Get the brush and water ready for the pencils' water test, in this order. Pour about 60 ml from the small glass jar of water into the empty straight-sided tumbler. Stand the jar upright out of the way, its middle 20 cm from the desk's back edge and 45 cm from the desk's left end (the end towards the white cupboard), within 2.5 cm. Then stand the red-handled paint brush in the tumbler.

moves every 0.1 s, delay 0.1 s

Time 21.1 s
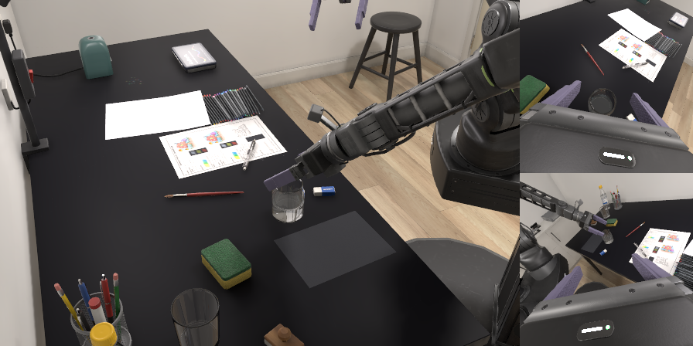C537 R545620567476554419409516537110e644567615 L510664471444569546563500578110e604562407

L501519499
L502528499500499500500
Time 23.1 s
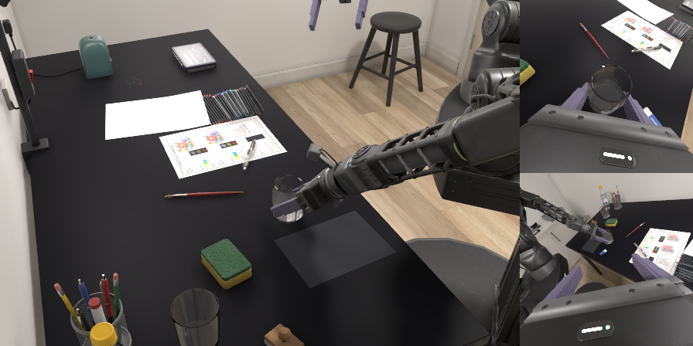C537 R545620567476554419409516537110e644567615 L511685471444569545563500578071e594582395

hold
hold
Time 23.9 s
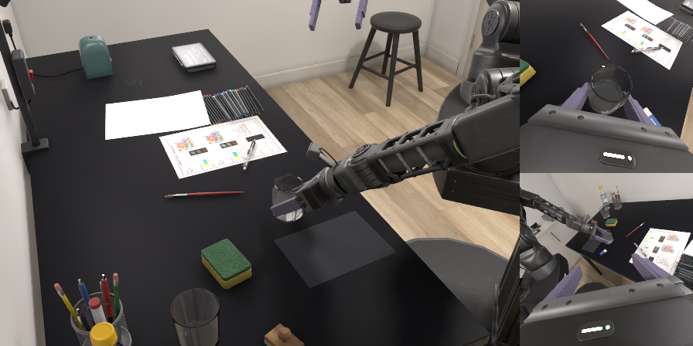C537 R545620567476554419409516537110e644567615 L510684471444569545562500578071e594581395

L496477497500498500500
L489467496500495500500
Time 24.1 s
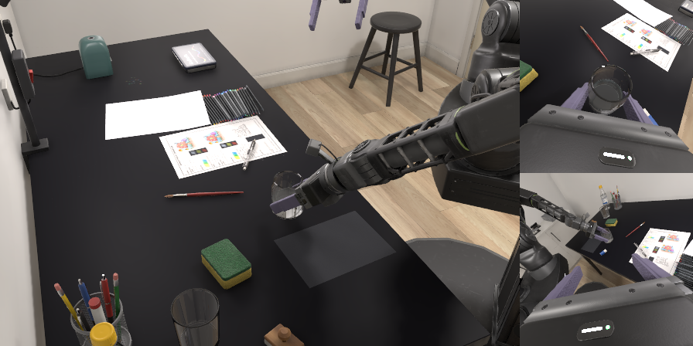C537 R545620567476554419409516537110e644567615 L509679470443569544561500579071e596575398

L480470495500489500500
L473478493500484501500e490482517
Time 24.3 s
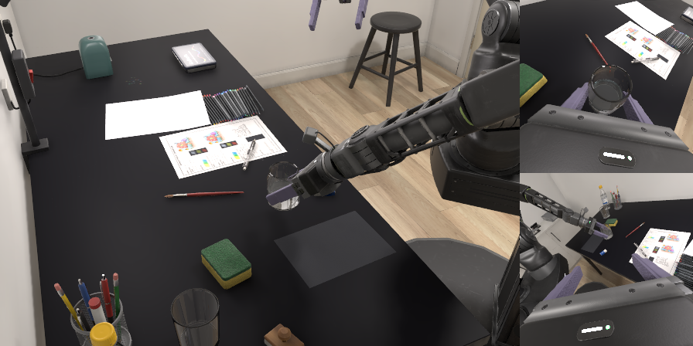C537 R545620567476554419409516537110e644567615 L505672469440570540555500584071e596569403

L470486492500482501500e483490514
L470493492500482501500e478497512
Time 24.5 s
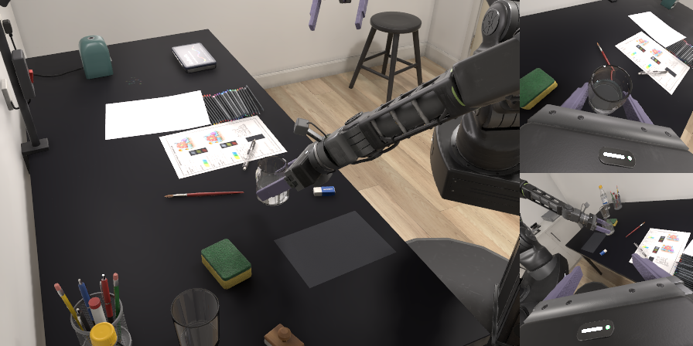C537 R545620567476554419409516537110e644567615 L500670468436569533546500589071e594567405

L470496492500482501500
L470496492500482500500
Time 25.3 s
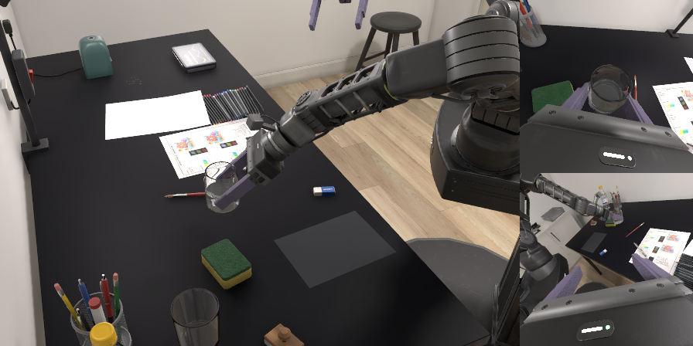C537 R545620567476554419409516537110e644567614 L472668457428569492488500599071e571573413

L484496474501483499500e489514499
L488497471502483499500e492515496
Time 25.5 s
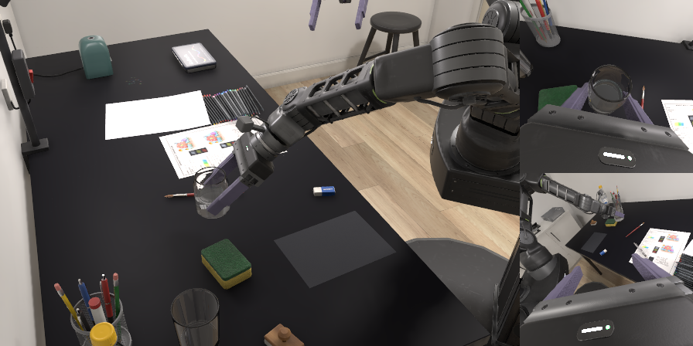C537 R545620567476554419409516537110e644567614 L469667451431570482474499597071e568576413

L491497469503482499500e494510498
L493497470504482499500e495506500
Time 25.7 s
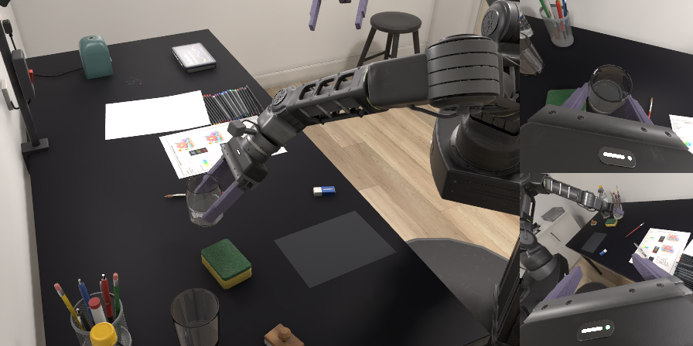C537 R545620567476554419409516537110e644567614 L466667444435572475461497592071e567579412

L496497469504483499500e497504500
L498497468504483499500e499503499
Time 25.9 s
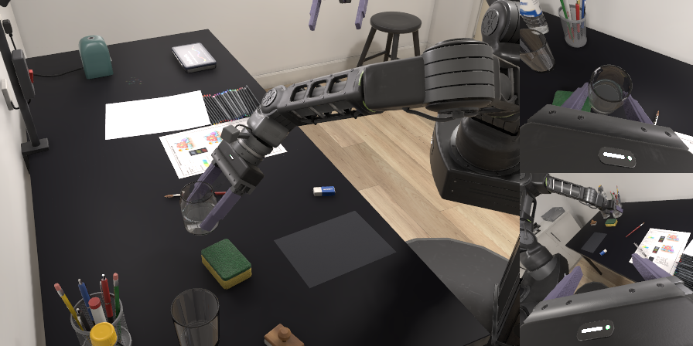C537 R545620567476554419409516537110e644567614 L465667439438573470452495587071e567579412

L500497468505483499500e500503498
L502497469506483499500e501503497
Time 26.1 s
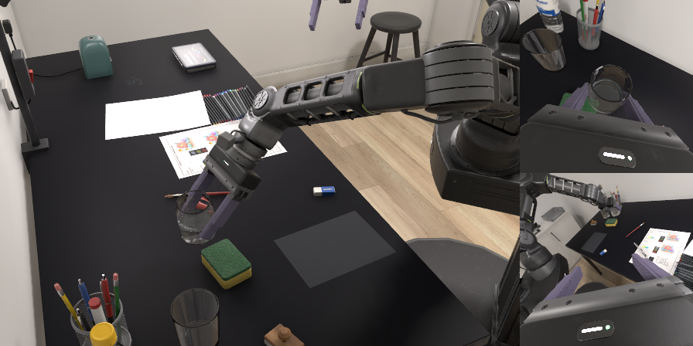C537 R545620567476554419409516537110e644567614 L465667430445575464438492578071e566580411

L504498469507484500500e504502495
L505498468508486500500e507501493
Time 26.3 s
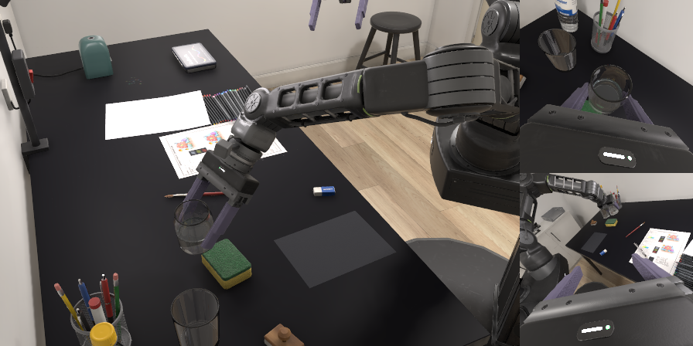C537 R545620567476554419409516537110e644567614 L465667423450578462429488569071e567581410

L505497469508490500500e511500491
L504497473508494501500e513500490
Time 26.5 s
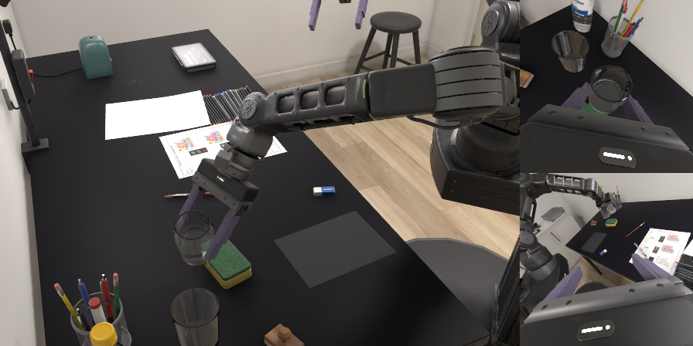C537 R545620567476554419409516537110e644567614 L466667416453580463423484562071e570581408

L504498480506496501500e510500492
L503498488504498501500e506500495
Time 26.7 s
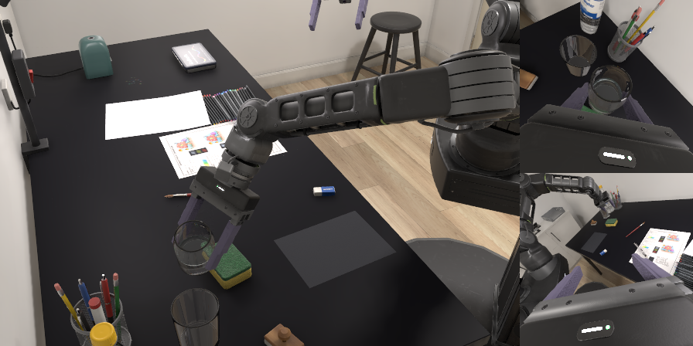C537 R545620567476554419409516537110e644567614 L467666411454582466421480558071e573581406

Le503500498
L501498499
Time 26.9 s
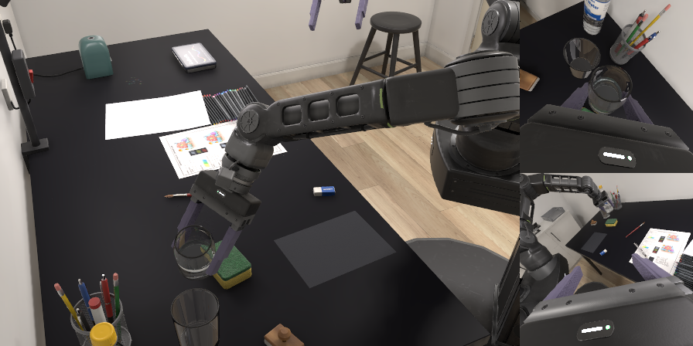C537 R545620567476554419409516537110e644567614 L467667410454582467421479558071e573581406

L501498500
hold
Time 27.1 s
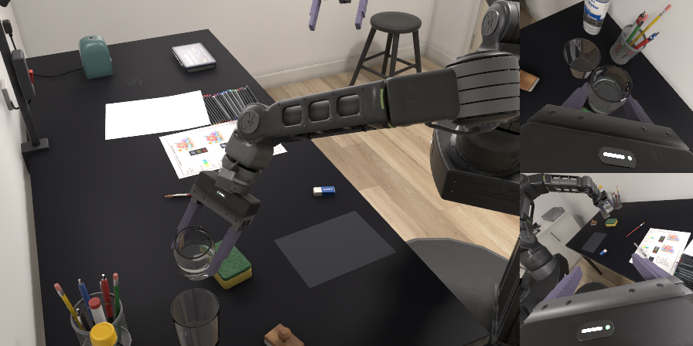C537 R545620567476554419409516537110e644567614 L467666410454582467421479558071e573581406

hold
hold
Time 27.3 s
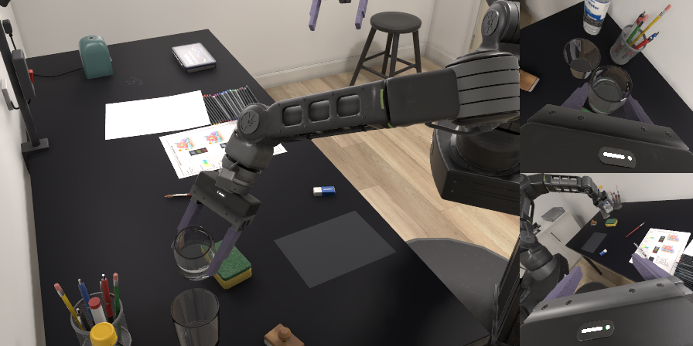C537 R545620567476554419409516537110e644567614 L467667410454582466421479558071e573581406

L501497497504500500500
L502495493509500501500
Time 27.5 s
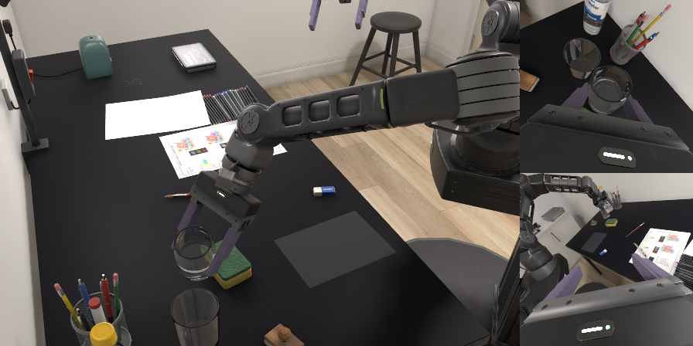C537 R545620567476554419409516537110e644567614 L467666409454583468421478557071e574581405

L502493488513500501500
L502492486516500501500
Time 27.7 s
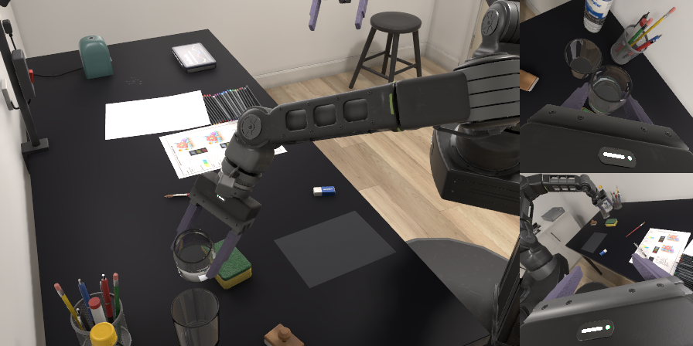C537 R545620567476554419409516537110e644567614 L467665407454585477421472555071e578582402

L502491486518500502500
L502490488518500502500
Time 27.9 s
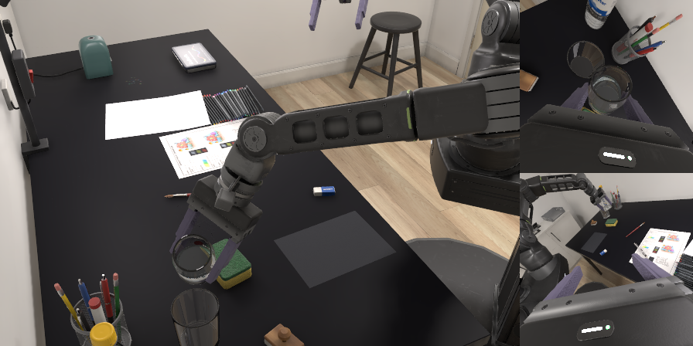C537 R545620567476554419409516537110e644567614 L468664403453587489421464550071e582585399

L501491490518500502500
L501492493518500502500
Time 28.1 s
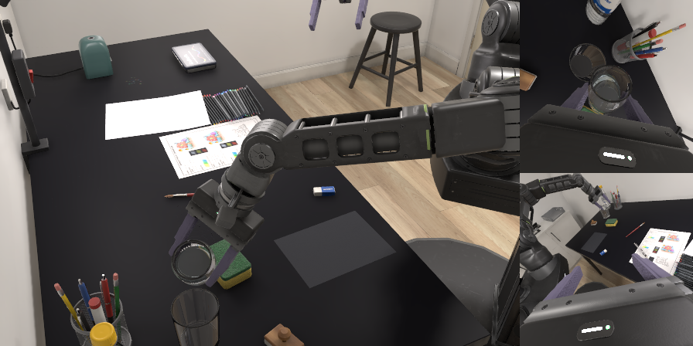C537 R545620567476554419409516537110e644567614 L468662402452588498422458546071e583587397

L501493496518500502500
L501494499518500502500
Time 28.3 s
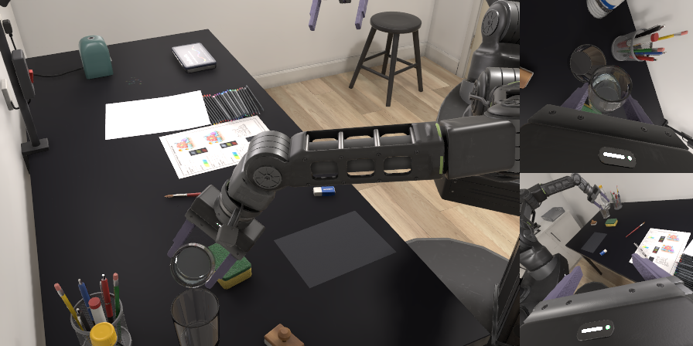C537 R545620567476554419409516537110e644567615 L468661400450586514423449538071e586595393

L501495502518500501500
L501496503517500501500
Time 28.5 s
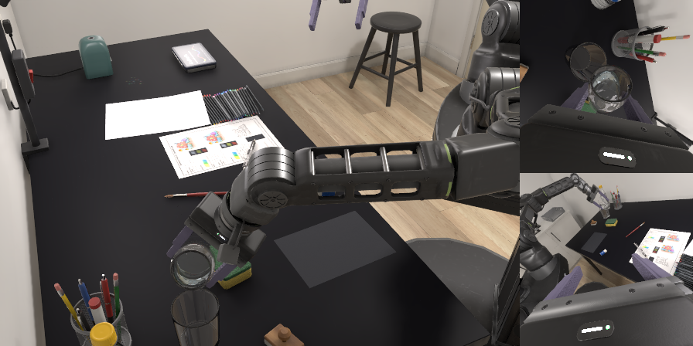C537 R545620567476554419409516537110e644567615 L468660400450582526423444530071e586601391

L500499503516500502500
L501502502514500502500
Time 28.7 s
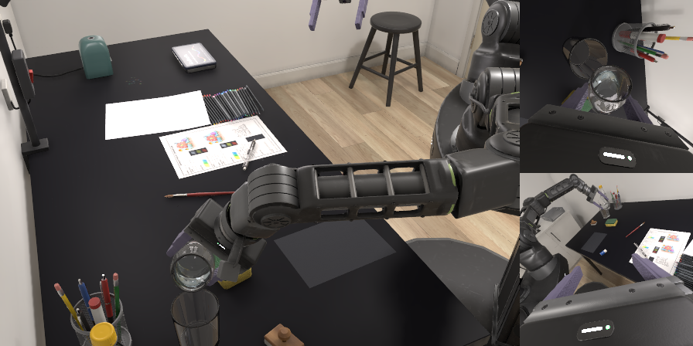C537 R545620567476554419409516537110e644567615 L468660401449578536424439523071e586606390

L501501502511500501500
L501499501508500500500
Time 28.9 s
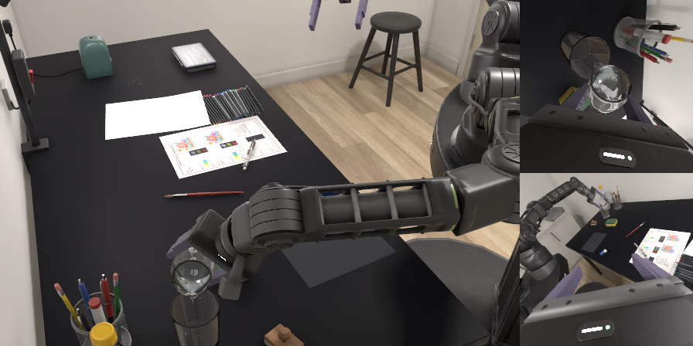C537 R545620567476554419409516537110e644567615 L468661401448575542424437518071e586609390

L501499500506500500500
L501498500506500501500
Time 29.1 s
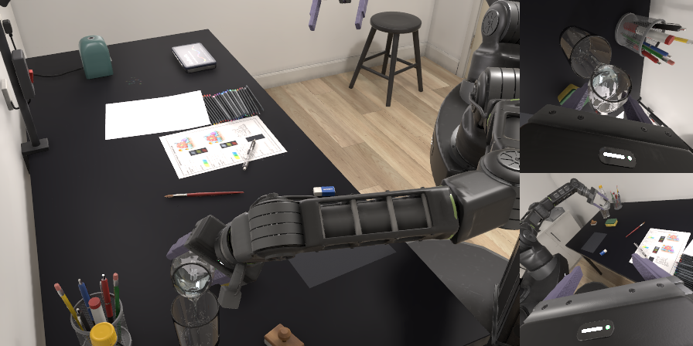C537 R545620567476554419409516537110e644567615 L468661401448572546424436514071e585611390

L501497501506500501500
L501497500506500501500
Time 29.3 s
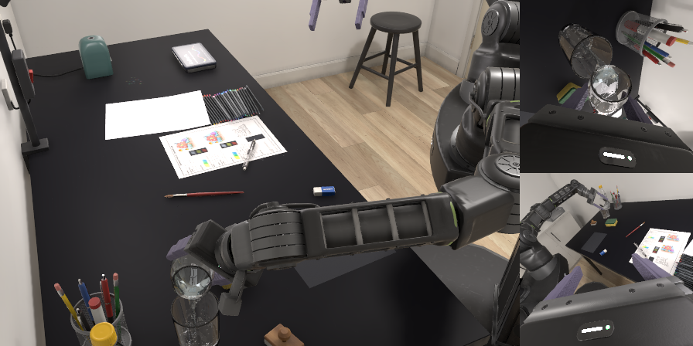C537 R545620567476554419409516537110e644567615 L468661401448569550425435511071e585614391

L501497500506500501500
L502497500506500500500
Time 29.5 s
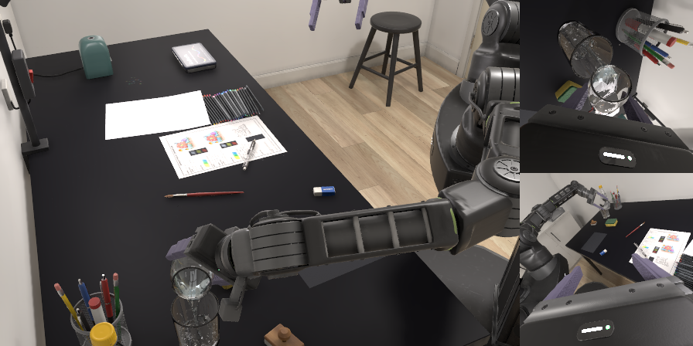C537 R545620567476554419409516537110e644567615 L468660401447566554425434508071e584616391

L501496499506500500500
L501497500505500501500
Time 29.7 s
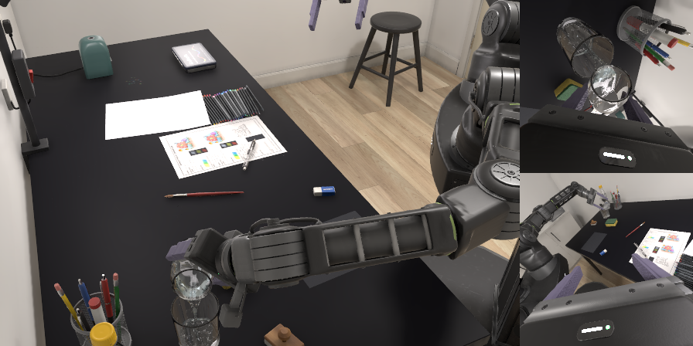C537 R545620567476554419409516537110e644567615 L468660401448564557425434505071e583617391

L501499501498500501500
L502500501490500499500
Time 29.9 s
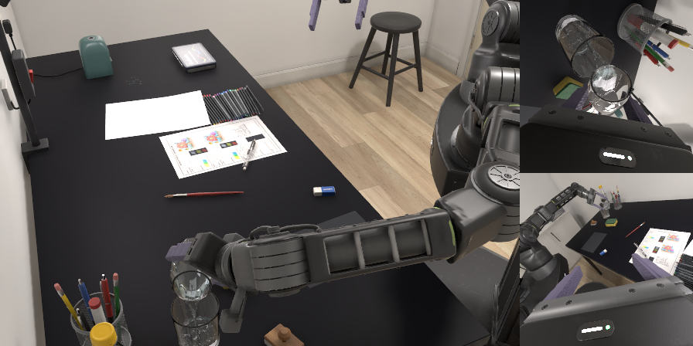C537 R545620567476554419409516537110e644567615 L468660401447564556425434505071e583618391

L502500502484500499500
L501499501482500499500e507472499
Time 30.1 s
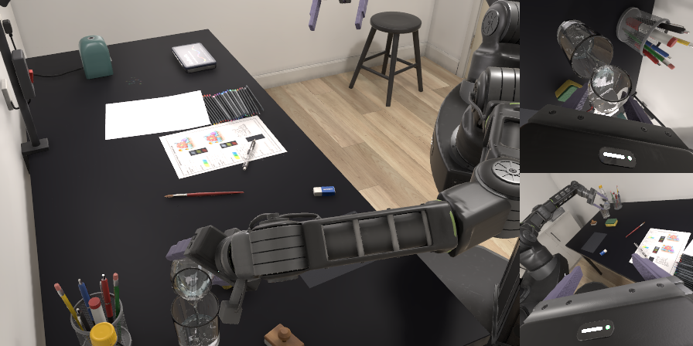C537 R545620567476554419409516537110e644567615 L468660401448568551425435510071e584616391

L501496500482500499500
L502494498481500499500
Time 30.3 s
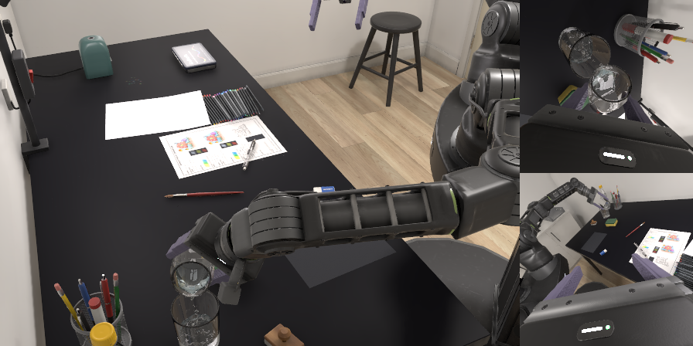C537 R545620567476554419409516537110e644567614 L468660401449577538424439522071e586607391

L502496497481500499500
L502501498482500498500
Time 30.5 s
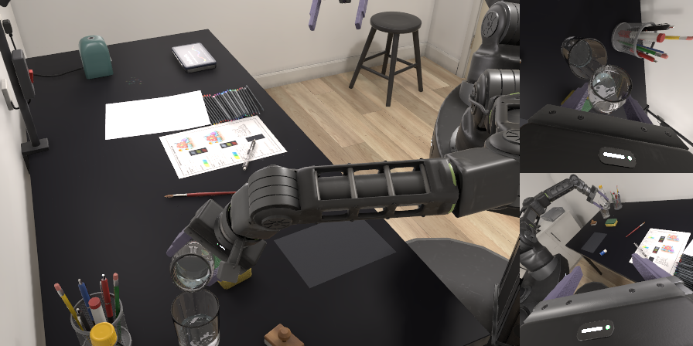C537 R545620567476554419409516537110e644567614 L468660400449582526423443530071e587600391

L501502500482500499500
L501502502482500499500
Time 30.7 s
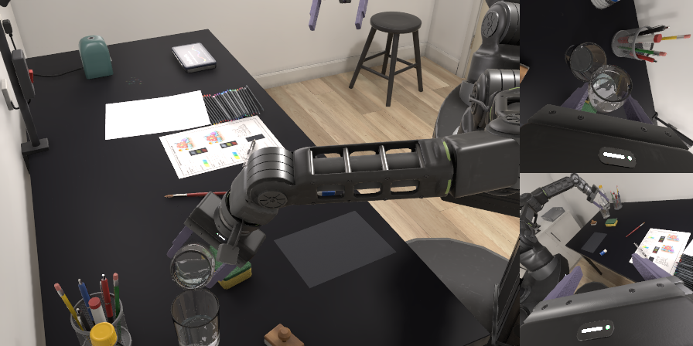C537 R545620567476554419409516537110e644567614 L468661400450585517423448536071e586598392

L501501503486500499500
L501500503491500500500
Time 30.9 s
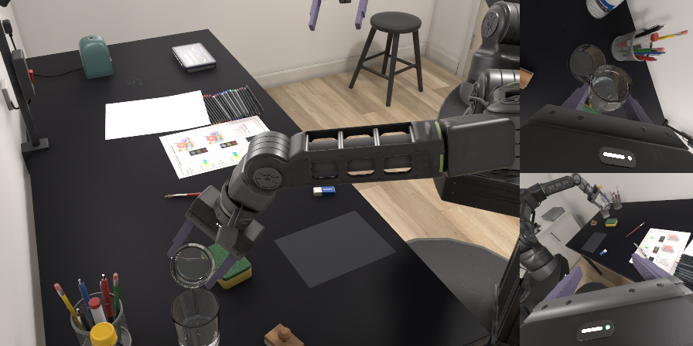C537 R545620567476554419409516537110e644567614 L468662401451587504422455544071e585590395

L501499502496500500500
hold
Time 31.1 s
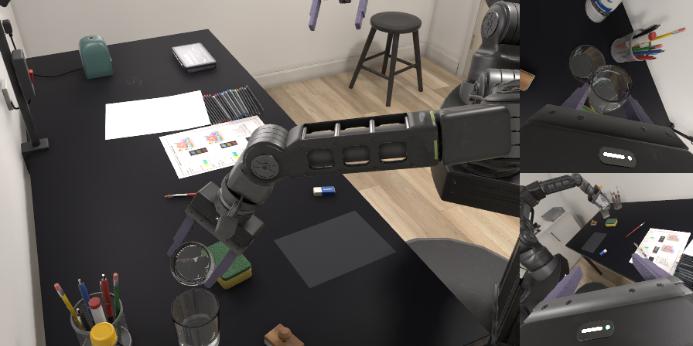C537 R545620567476554419409516537110e644567614 L468662401451587501422456545071e585589396

hold
hold
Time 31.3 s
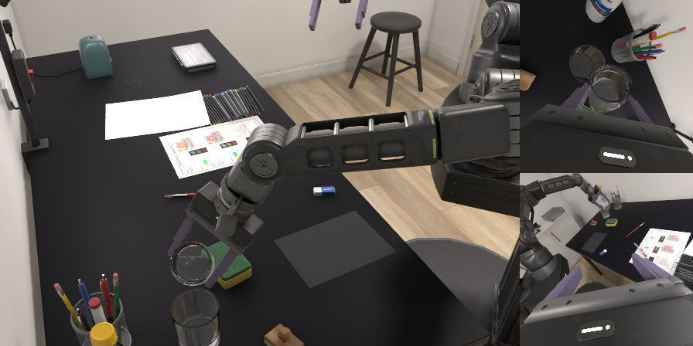C537 R545620567476554419409516537110e644567614 L468662401451587501422456545071e584589396

hold
hold
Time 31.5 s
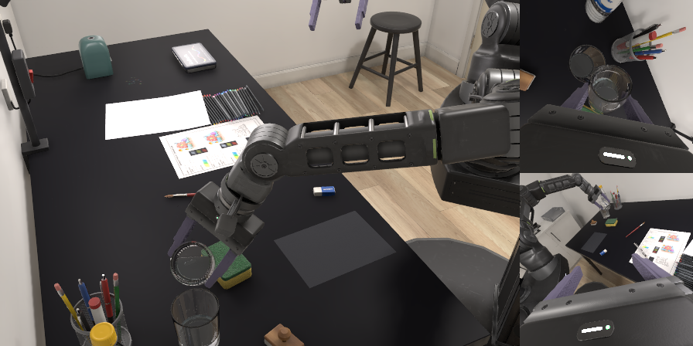C537 R545620567476554419409516537110e644567614 L468662401451587501422456545071e584589396

hold
L501499501498500500500
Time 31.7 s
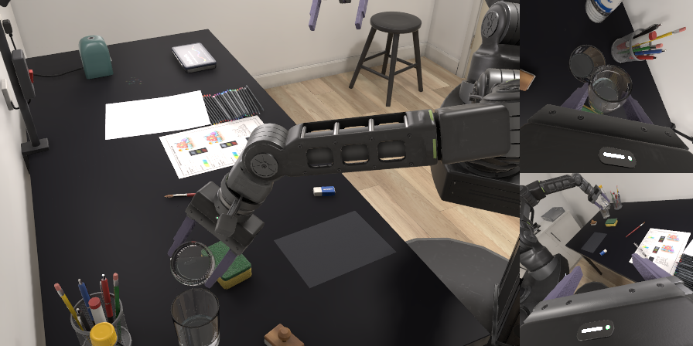C537 R545620567476554419409516537110e644567614 L468662401451587501422456545071e584589396

L501500503495500500500
L501502506491500500500
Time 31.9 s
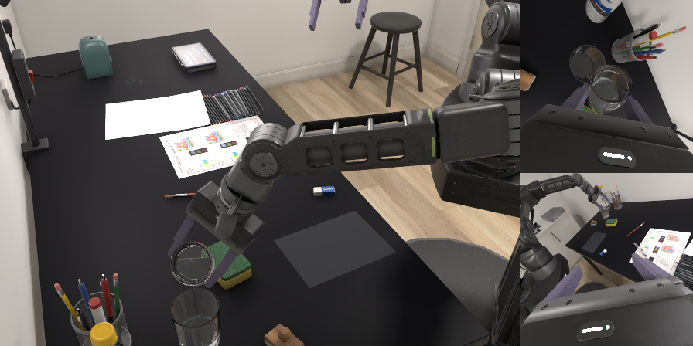C537 R545620567476554419409516537110e644567614 L468662401452588499422458546071e584588396

L501503509488500499500
L500504512485500499500
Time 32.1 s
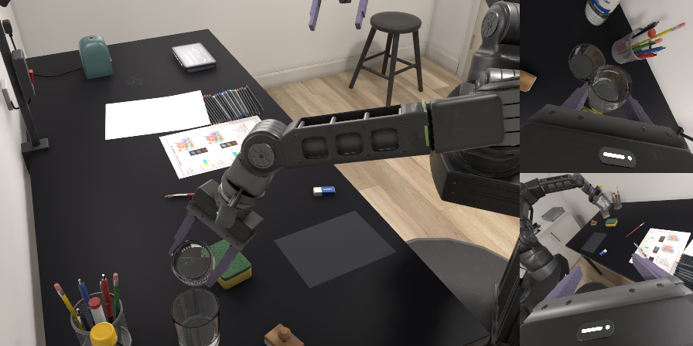C537 R545620567476554419409516537110e644567614 L468664403452587490422463550071e582584399

L500506514483500499500
L497505517482500499500
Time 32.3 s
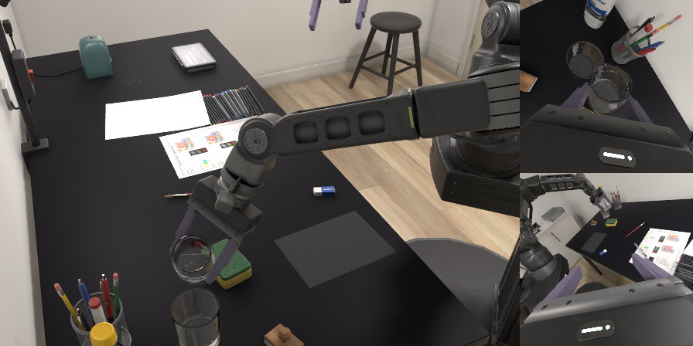C537 R545620567476554419409516537110e644567614 L467665406453586478422471555071e578581403

L492503520482501499500
L482501524483505499500
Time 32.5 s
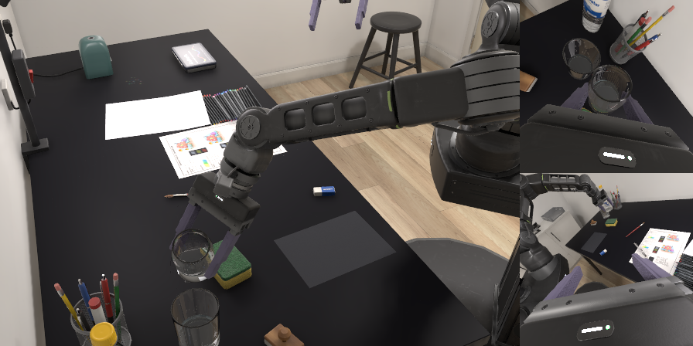C537 R545620567476554419409516537110e644567614 L465666411454582467422480559071e572581407

L472501528485509500500
L468501530487512501500e470526511
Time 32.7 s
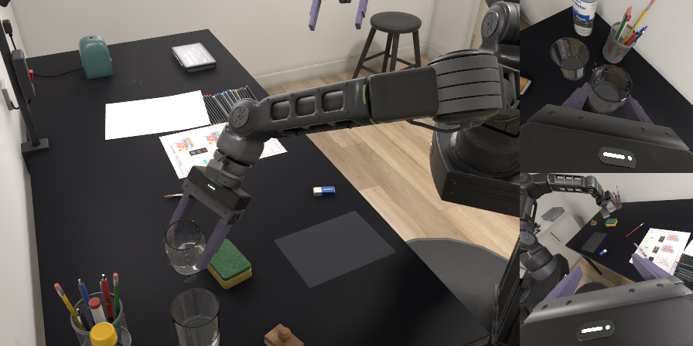C537 R545620567476554419409516537110e644567614 L461667415453579461424486564071e568582409

L467501531489514501500e474533507
L465502531491515502500e477530511
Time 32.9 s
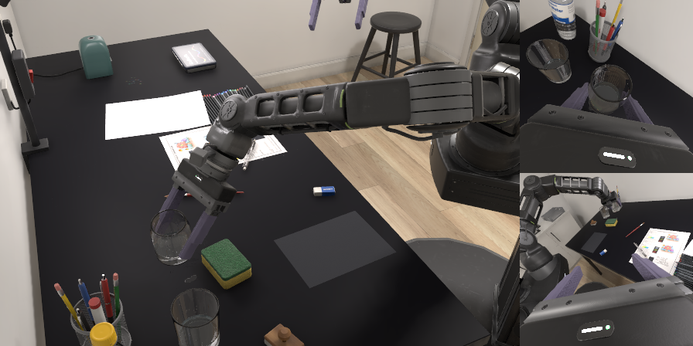C537 R545620567476554419409516537110e644566614 L451667423447574459433494574071e558591413

L464505533492516502500e480530513
L465513532494518502500e481531513
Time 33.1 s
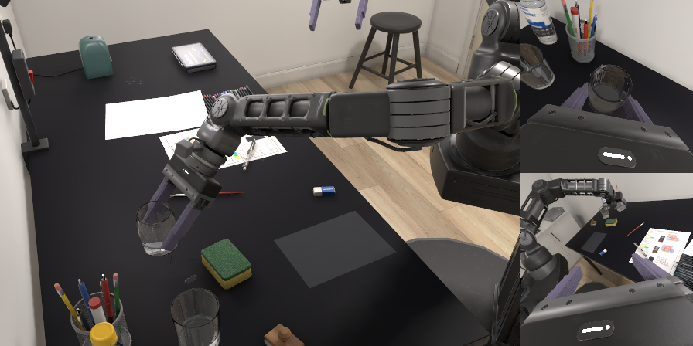C537 R545620567476554419409516537110e644567614 L445668429443572460440497580071e556594415

L468522528497517502500e486532510
L479528518499512501500e491532506
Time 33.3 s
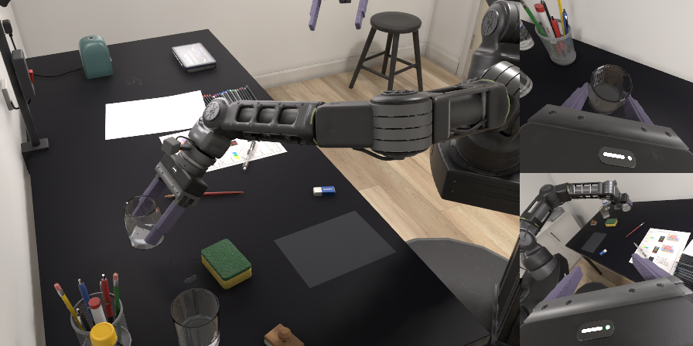C537 R545620567476554419409516537110e644567614 L437672436437570465451500587071e552601418

L490529509500507501500e495527503
L497521503500503501500
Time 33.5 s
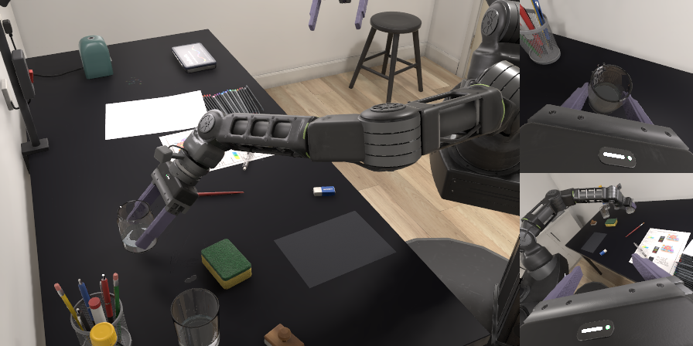C537 R545620567476554419409516537110e644567614 L433681440434569470459500591071e549611420

L500512500
L501506500
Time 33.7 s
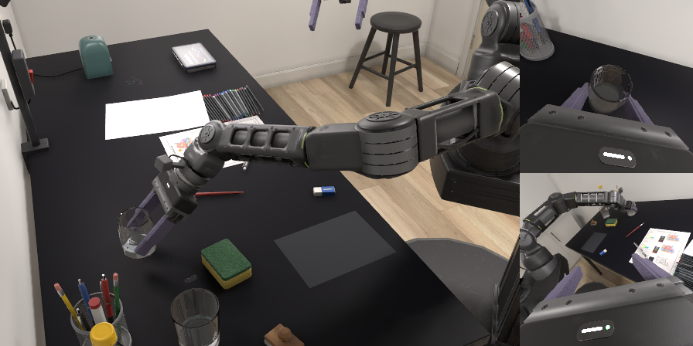C537 R545620567476554419409516537110e644567614 L432684440434569470459500591071e548613420

L501503500500500500525
hold
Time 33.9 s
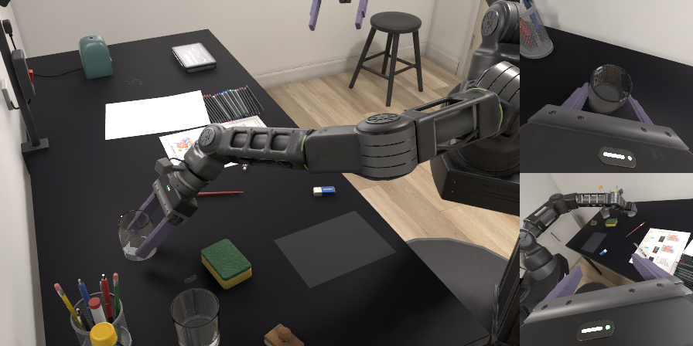C537 R545620567476554419409516537110e644567614 L432685440434569470459500591071e548614421

hold
hold
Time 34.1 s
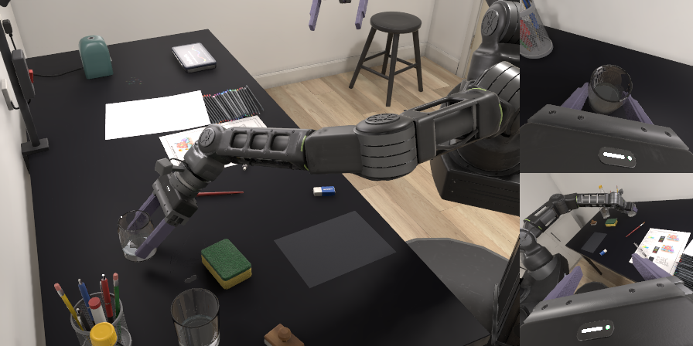C537 R545620567476554419409516537110e644567614 L432685440434569470459500591071e548614421

hold
L501500500
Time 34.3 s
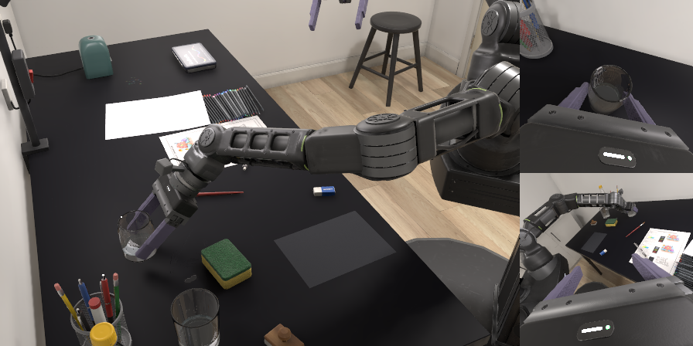C537 R545620567476554419409516537110e644567614 L432685440434569470459500591085e548614421

hold
L501499500
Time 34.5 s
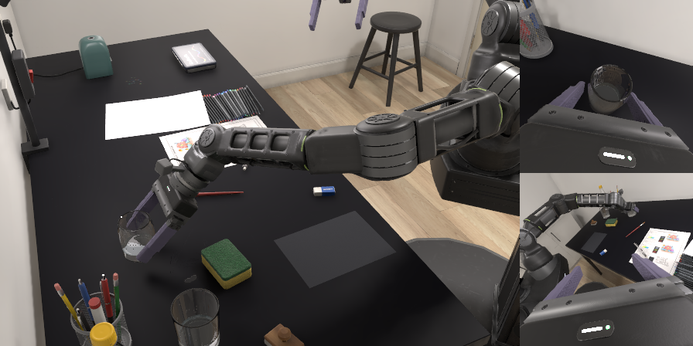C537 R545620567476554419409516537110e644567614 L432685440434569470459500591096e548614421

hold
hold
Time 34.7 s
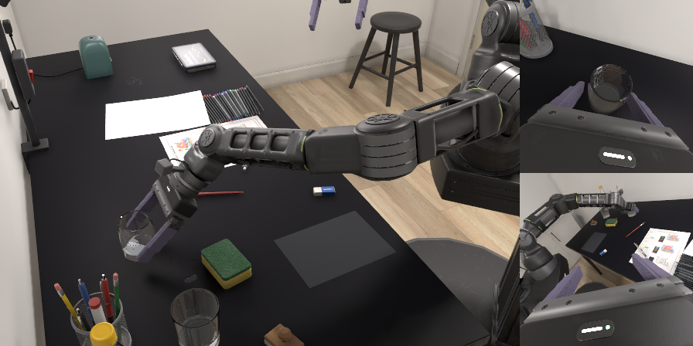C537 R545620567476554419409516537110e644567614 L432685440434569470459500591096e548614421

hold
L504495501500500500514
